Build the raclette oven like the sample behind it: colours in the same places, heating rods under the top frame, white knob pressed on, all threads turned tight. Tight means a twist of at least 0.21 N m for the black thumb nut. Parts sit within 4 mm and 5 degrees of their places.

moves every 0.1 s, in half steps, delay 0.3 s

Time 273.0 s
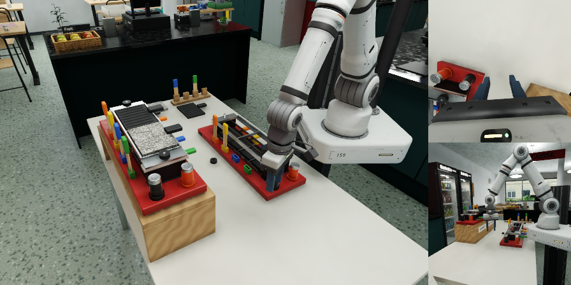C534 R548642406500600500443500418043e586507445

R500500500 B443498560
B442497565
B441496567
B442496568
B444495565
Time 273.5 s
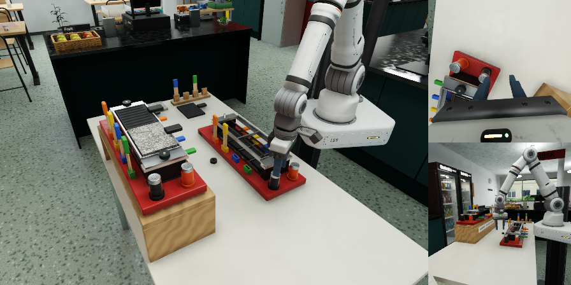C534 R556642424500600500453500412043e590507469

R500500500 B447495561
B451494557
B457494549
B464494541
B471494530
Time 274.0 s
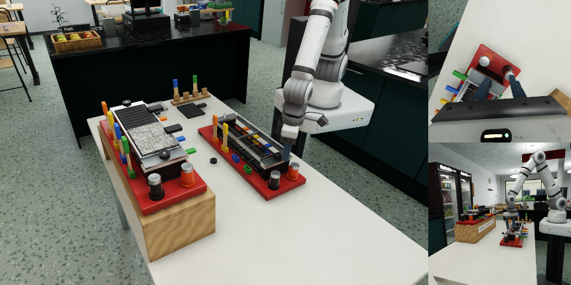C534 R566642443500600499467499405043e592507492

B478493517
R496500500 B487494507
B493493499
B491493493
B482494486
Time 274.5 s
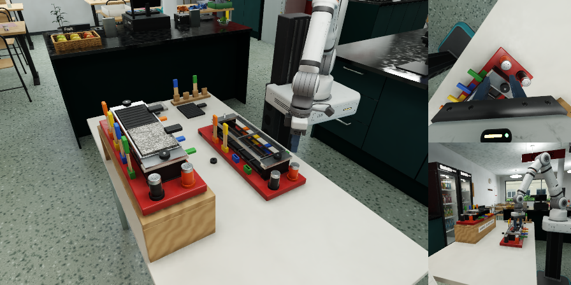C534 R573642454500600499479499402043e594507503

B470494475
R496498506 B461496463
R496498502 B455497451
B453498443
R498500500500502500500 B454499441
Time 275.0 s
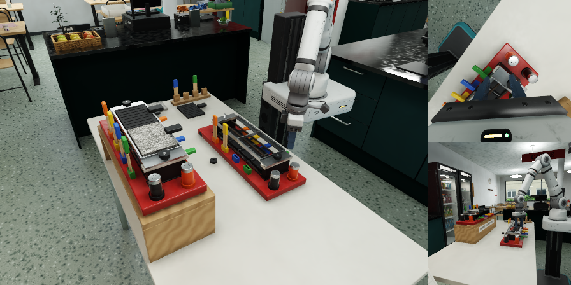C534 R569642463500600500479500402043e589507514

R500500502 B460500442
B469500448
B481500457
hold
R502502496
